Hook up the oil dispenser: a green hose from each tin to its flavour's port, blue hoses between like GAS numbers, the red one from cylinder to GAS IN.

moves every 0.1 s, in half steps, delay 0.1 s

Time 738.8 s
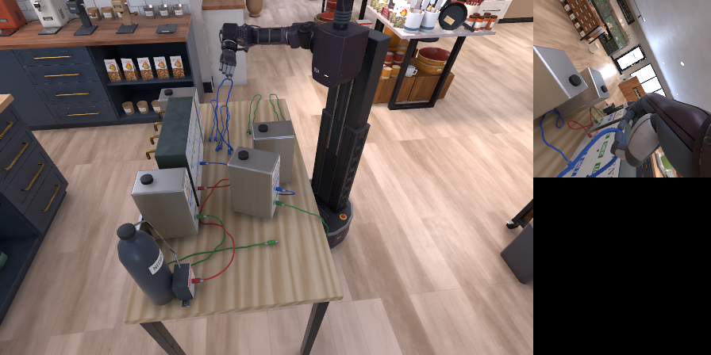C545 R460641526476591467521471407000t514527591i516541592m506538553r492536547l482535543e475632621

R499508537
R498512551502502498500
R494518564504504497500
R492522573506506497500
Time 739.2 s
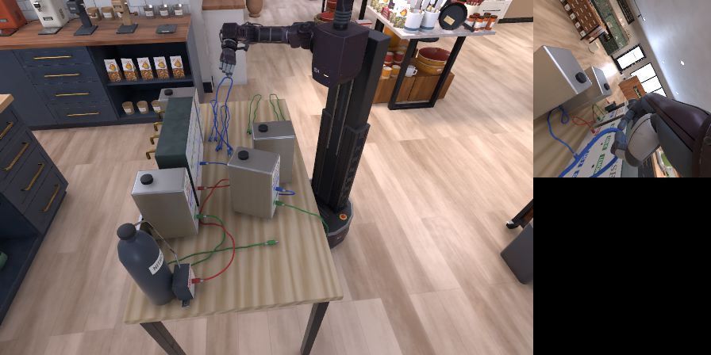C545 R459643534476591467520472406000t514527591i516541592m506538553r492536547l482535543e478632628

R494528574506506497500
R496532574506506497500
R497538570507508497500
R497544568507508497500
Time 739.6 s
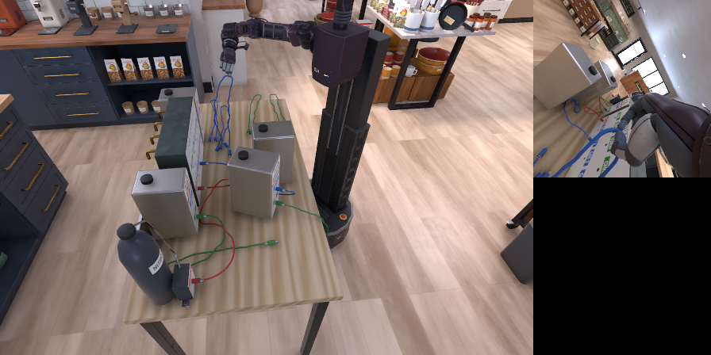C545 R457649550477593472515475404000t514527591i516541592m506538553r492536547l482535543e486630641

R500550565507508495500
R500552563507508495500
R499554559507508497500
R501556557507508497500
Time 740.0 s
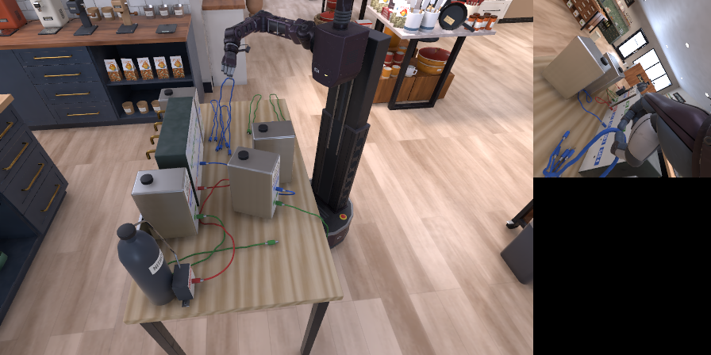C545 R457659564478595477509479403000t514527591i516541592m506538553r492536547l482535543e495625652

R501558557507508497500e530480527
R501560557507508497500e526484521
R501560557507506497500e524486518
R501560557507506497500
